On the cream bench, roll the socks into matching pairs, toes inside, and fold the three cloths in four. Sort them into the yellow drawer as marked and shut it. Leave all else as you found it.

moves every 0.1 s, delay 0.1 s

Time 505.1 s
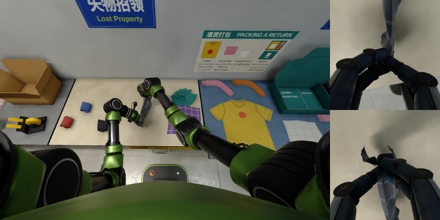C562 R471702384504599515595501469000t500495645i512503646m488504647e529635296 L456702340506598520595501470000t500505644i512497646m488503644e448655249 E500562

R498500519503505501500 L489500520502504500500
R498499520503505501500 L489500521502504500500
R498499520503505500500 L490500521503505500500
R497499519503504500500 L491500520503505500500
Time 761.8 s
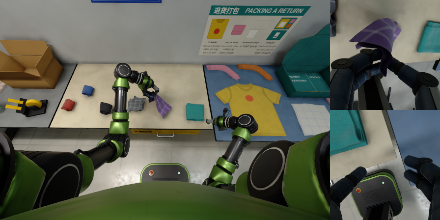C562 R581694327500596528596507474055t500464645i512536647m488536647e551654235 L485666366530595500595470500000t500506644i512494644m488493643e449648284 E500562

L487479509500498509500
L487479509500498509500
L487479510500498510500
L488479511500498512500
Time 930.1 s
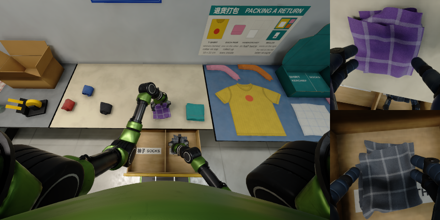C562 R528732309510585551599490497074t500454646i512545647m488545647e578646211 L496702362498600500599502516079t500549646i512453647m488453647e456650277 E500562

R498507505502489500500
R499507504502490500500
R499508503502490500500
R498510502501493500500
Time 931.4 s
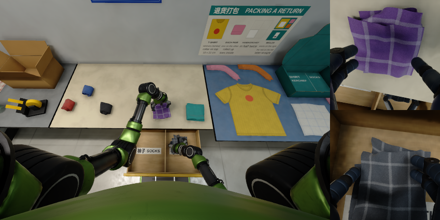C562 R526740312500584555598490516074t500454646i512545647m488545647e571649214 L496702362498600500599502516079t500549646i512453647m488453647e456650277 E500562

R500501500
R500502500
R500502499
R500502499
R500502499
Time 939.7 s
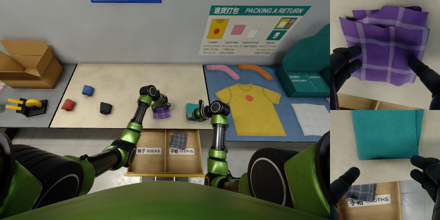C562 R556697342504597522600497498075t500453646i512545647m488546647e558655245 L496708362498600500599502516068t500543646i512458647m488458647e456650276 E500562

R517497531494500501500 L500502499
R513497524495500501500 L500502499
R507498513
R503498505
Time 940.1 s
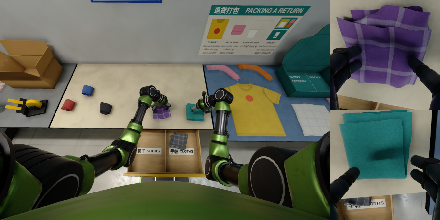C562 R562696353502599515600498498075t500453646i512545647m488546647e561654261 L497709362498600500599502516068t500543646i512458647m488458647e456650276 E500562

hold
hold
hold
L501501500
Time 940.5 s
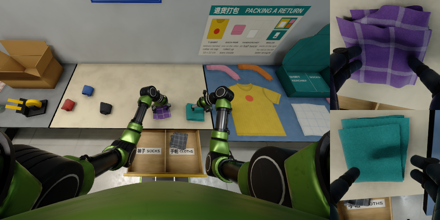C562 R563696355502599514600499498075t500453646i512545647m488546647e562654263 L497709362498600500599502516068t500543646i512458647m488458647e456650276 E500562

L503502500t500496500i500503500m500503500
L503503500t500498500i500501500m500501500
L502503499t500494500i500504500m500504500
L500502499t500501500i500500499m500501500
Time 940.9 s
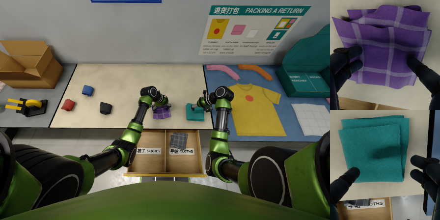C562 R563696355502599514600499498075t500453646i512545647m488546647e562654263 L497710362498600500599502516064t500541646i512460647m488460647e456650276 E500562

Lt500501500i500500499m500499500
Li500499500m500499500
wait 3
L500501499
L500503499
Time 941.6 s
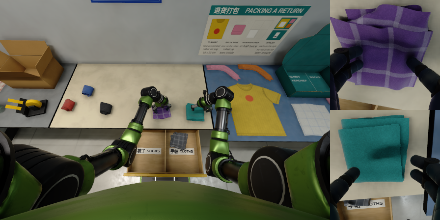C562 R563696355502599514600499498075t500453646i512545647m488546647e562654263 L497711362498600500599502516064t500541646i512460646m488460647e456650276 E500562

L499504499
L499504499
L499504499
hold
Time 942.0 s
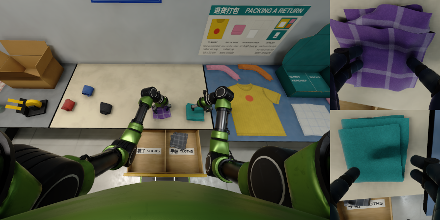C562 R563696355502599514600499498075t500453646i512545647m488546647e562654263 L497712362499600500599501516064t500541646i512460647m488460647e456650276 E500562

L499504499
hold
hold
Lt500495500i500505500m500505500
L499503499
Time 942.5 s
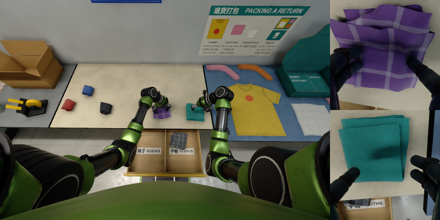C562 R563696355502599514600499498075t500453646i512545647m488546647e562654264 L497712362499600500599501516064t500541645i512460646m488460646e456650277 E500562

hold
Lt500495500i500505500m500505500
Lt500495500i500505500m500505500
L499502498t500495500i500505500m500505500
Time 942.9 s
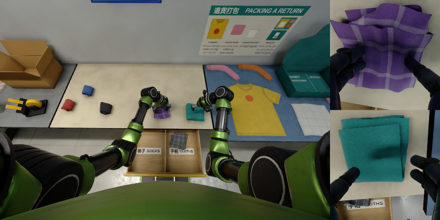C562 R563696355502599514600499498075t500453646i512545647m488546647e562654263 L497712362499600500599501516055t500537645i512464646m488464646e456650277 E500562

Lt500495500i500505500m500505500
L499503498t500495500i500505500m500505500
Lt500495500i500505500m500505500
Lt500495500i500505500m500505500
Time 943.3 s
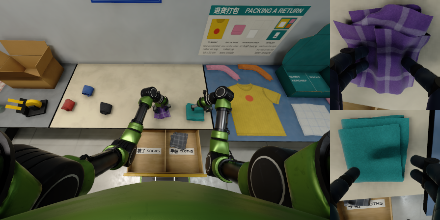C562 R563696355502599514600499498075t500453646i512545647m488546647e562654263 L497712362499600500599501516046t500533645i512469646m488469646e456650277 E500562

Li500505500m500505500
Lt500496500m500505500
Lt500496500i500504500m500505500
Lt500496500i500504500m500504500
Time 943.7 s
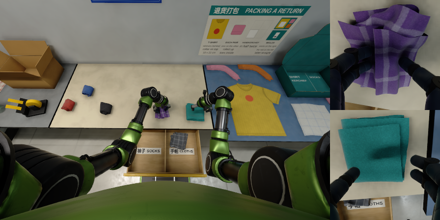C562 R563696355502599514600499498075t500453646i512545647m488546647e562654263 L497712362499600500599501516038t500529645i512473646m488474646e456650277 E500562

Lt500496500i500504500m500504500
Lt500496500i500504500m500504500
Lt500496500i500504500m500504500
Lt500496500i500504500m500504500
Lt500496500i500504500m500504500
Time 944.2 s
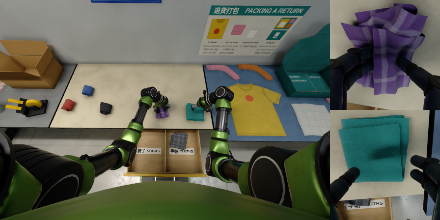C562 R563696355502599514600499498075t500453646i512545647m488546647e562654263 L497712362499600500599501516029t500524645i512478646m488478646e456650277 E500562

Lt500496500i500504500m500504500
Lt500496500i500504500m500504500
Li500504500m500504500
Lt500496500i500504500m500504500
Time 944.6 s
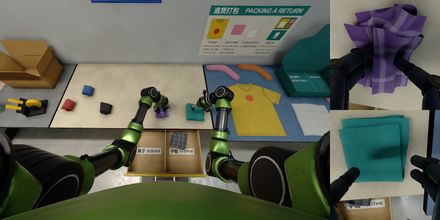C562 R563696355502599514600499498075t500453646i512545647m488546647e562654263 L497712362499600500599501516022t500521645i512482646m488482646e456650277 E500562

Li500504500m500504500
L499504498t500496500i500504500m500504500
Lt500496500i500504500m500504500
L499503498t500501500i500504500m500504500
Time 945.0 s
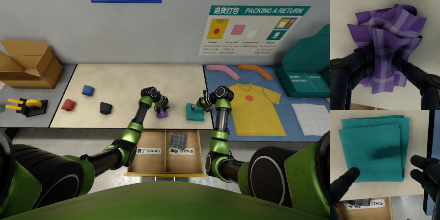C562 R563696355502599514600499498075t500453646i512545647m488546647e562654263 L497712362499600500599501516016t500518645i512486646m488486646e456650277 E500562

Li500504500m500504500
Li500504500m500505500
Li500504500m500505500
Li500504500m500505500
Lt500501500i500505500m500505500
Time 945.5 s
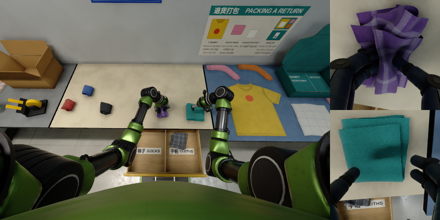C562 R563696355502599514600498498075t500453646i512545647m488546647e562654263 L497712362499600500599501516012t500520645i512490646m488490647e457650277 E500562

Li500505500m500505500
Li500505500m500505500
L500503499t500501501i500505500m500506500
Li500506500m500506500
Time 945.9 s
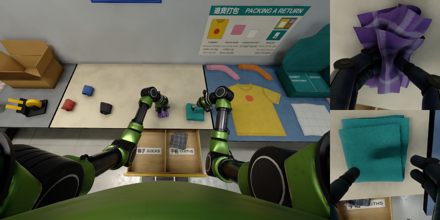C562 R563696355502599514600498498075t500453646i512545647m488546647e562654264 L497712362499600500599501516010t500521645i512494647m488495647e456650277 E500562

L500502498i500503499m500503499
L500503498t500493498i500505498m500505498
Lt500486495i500509495m500509495
Lt500483493i500511494m500511494
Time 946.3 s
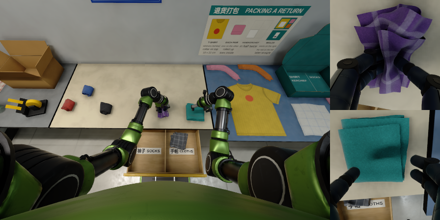C562 R563696355502599514600498498075t500453646i512545647m488546647e562654263 L498712362499600500599501516005t500520645i512497646m488499646e456650277 E500562

Lt500486495
hold
L499502498i500509496
L499503499
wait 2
L499503498
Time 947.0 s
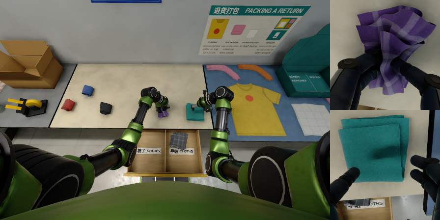C562 R563696355502599514600499498075t500453646i512545647m488546647e562654263 L497712362499600500599501516000t500516643i512499645m488500645e456650277 E500562

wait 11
L499502498
L499500498
L499497498
L500494499
L500491499
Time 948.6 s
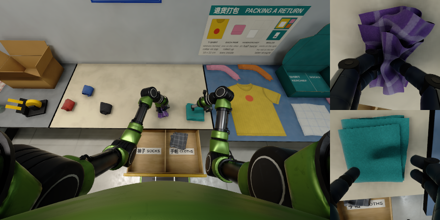C562 R563696355502599514600499498075t500453646i512545647m488546647e562654263 L497711362499600500599501516000t500515643i512500645m488500645e456650276 E500562

L500488499
L500486499
L500485499m500509496
L499484499
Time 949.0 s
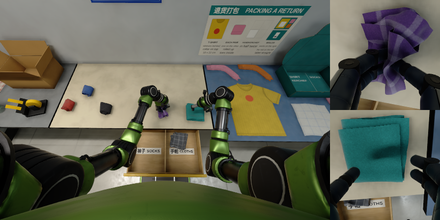C562 R563696355502599514600499498075t500453646i512545647m488546647e562654263 L498707362499600500599501516000t500515643i512500645m488500645e456650276 E500562

L499483499
L499483499
L500483499i500508496
L500485499
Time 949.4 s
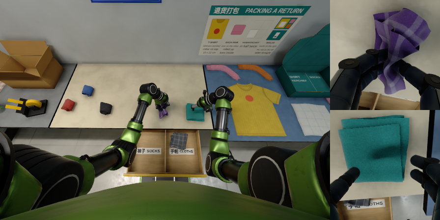C562 R563696355502599514600499498075t500453646i512545647m488546647e562654263 L497702362499600500599501516000t500515643i512500645m488500645e456650276 E500562

L500487499
L500490499
L500492500
hold
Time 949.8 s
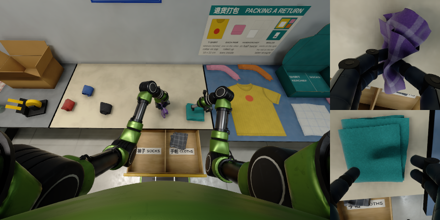C562 R563696355502599514600499498075t500453646i512545647m488546647e562654263 L498698362498600500599502516000t500515643i512500645m488500645e456650276 E500562

hold
L499499499
hold
hold
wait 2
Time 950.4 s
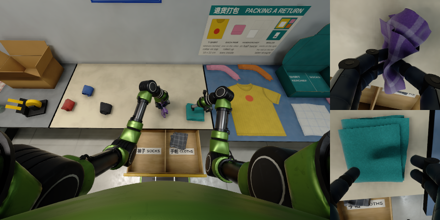C562 R563696355502599514600499498075t500453646i512545647m488546647e562654263 L497697362498600500599502516000t500515643i512500645m488500645e457650277 E500562

hold
L502498493
L505496485
L509494474
L511494466
L512495461500500501500
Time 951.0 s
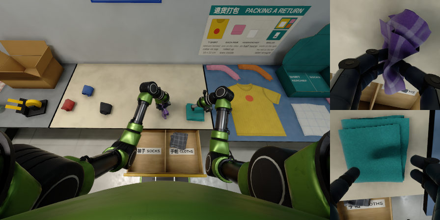C562 R563696355502599514600499498075t500453646i512545647m488546647e562654263 L499696358498600500599502516000t500515643i512500645m488500645e456651273 E500562

L512498460500501502500
L511500460
L510502459500501502500
L509502459500501502500
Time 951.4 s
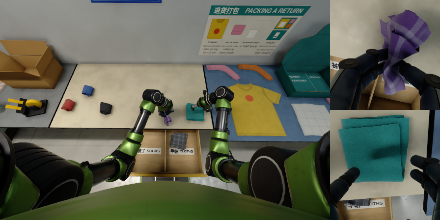C562 R563696355502599514600499498075t500453646i512545647m488546647e562654263 L503695344497600500599503515000t500515643i512500645m488500645e455654263 E500562

L510502459499502503500
L510502459
L510503459499502502500
L510503459500501502500
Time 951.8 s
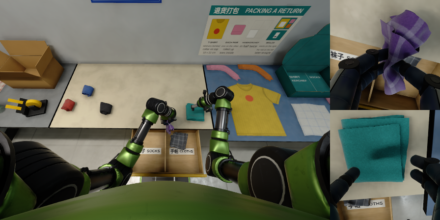C562 R563696355502599514600499498075t500453646i512545647m488546647e562654263 L507696330494600500599506514000t500515643i512500645m488500645e451655254 E500562

L510503459500501502500
L510502459500501503500
L509502459499502503500
L509502460
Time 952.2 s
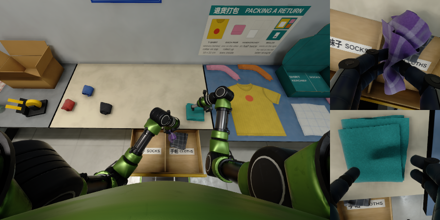C562 R563696355502599514600499498075t500453646i512545647m488546647e562654263 L510697316491600500599509512000t500515643i512500645m488500645e447655246 E500562

L510503460499501502500
L510503459500501502500
L510503459500502502500
L509503459500502502500
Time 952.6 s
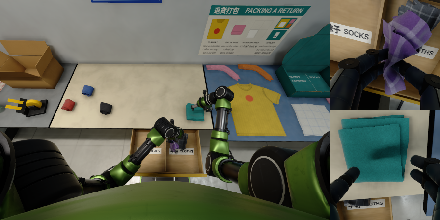C562 R563696355502599514600498498075t500453646i512545647m488546647e562654264 L514698302487599500599513510000t500515643i512500645m488500645e442655242 E500562

L510504460499501502500
L508510461499501503500
L507517465499502504500
L504526472499504506500
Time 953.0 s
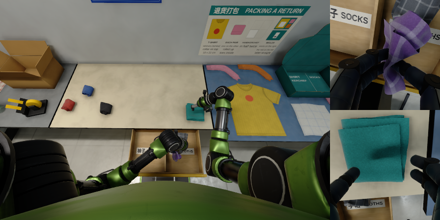C562 R563696355502599514600498498075t500453646i512545647m488546647e562654264 L517700288484599500598516509000t500515643i512500645m488500645e437655240 E500562

L502532479499505508500
L500537486499505508500
L499538490499504508500
L498533493499503507500
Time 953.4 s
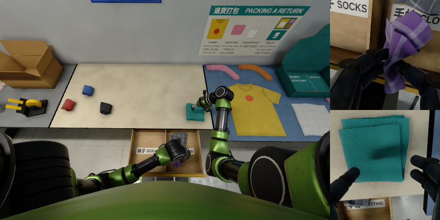C562 R563696355502599514600498498075t500453646i512545647m488546647e562654264 L518710280475597500597525503000t500515643i512500645m488500646e437655242 E500562

L499526494499503505500
L499515496
hold
hold
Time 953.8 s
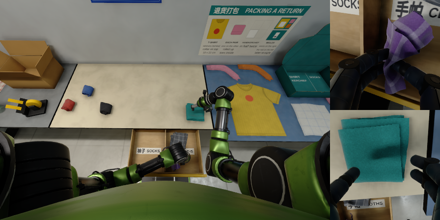C562 R563696355502599514600499498075t500453646i512545647m488546647e562654264 L517720278468595500595532500000t500515643i512500645m488500646e439655244 E500562

hold
hold
hold
hold
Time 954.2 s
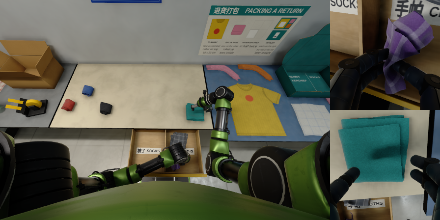C562 R563696355502599514600499498075t500453646i512545647m488546647e562654264 L517721278469595500595531499000t500515643i512500645m488500646e439655243 E500562

L496502500500500502500
L493505501500500504500
L491508501501500504500
L491508500501500504500
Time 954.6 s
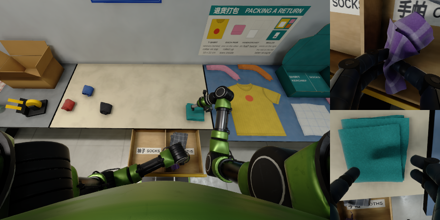C562 R563696355502599514600499498075t500453646i512545647m488546647e562654264 L516722278466594500594534499000t500515643i512500645m488500646e440655244 E500562

L493508500
L496508499500500501500
L502509499500500499500
L508509499500500498500
